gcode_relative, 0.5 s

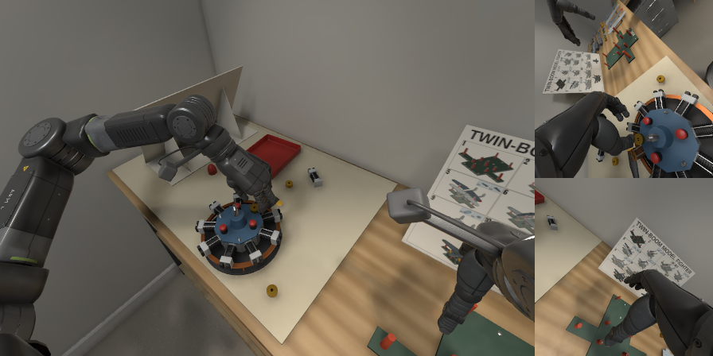R 527 -231 1074, 0 0 -100, 100 0 0, 96, tips 15 -12 123, 21 106 124, 4 106 125, -13 107 122, -28 104 102. L 509 136 991, 19 12 -97, -17 98 8, 33, tips 15 -23 124, 24 -70 125, 6 -71 125, -10 -40 66, -22 -39 60. Base. Camera 282 -156 1398, 51 53 -68, 67 -74 -8

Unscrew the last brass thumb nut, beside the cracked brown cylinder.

T1 G91 G1 X0.2 Y0.3 Z0.0
T2 G91 G1 X12.6 Y18.5 Z-26.2 A0.8 B0.4 C-8.3 S32.8
